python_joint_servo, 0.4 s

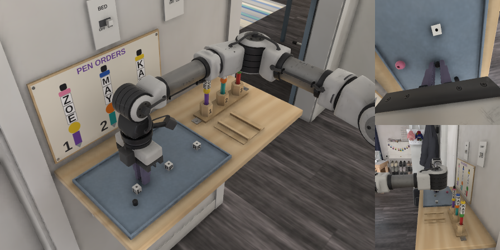R joints 8 91 -87 97 -88 92 0, 642 342 21, 0 0 -100, -100 2 0, 13. Torso joints 558. Camera 170 684 670, 52 -56 -65, -73 -68 -1
arm.servo_j([0.145, 1.594, -1.525, 1.697, -1.541, 1.614, 0.005])
arm.gripper.move(0.013)
torso.move(0.558)

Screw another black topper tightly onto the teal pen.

arm.servo_j([0.149, 1.607, -1.511, 1.701, -1.526, 1.625, 0.005])
arm.gripper.move(0.009)
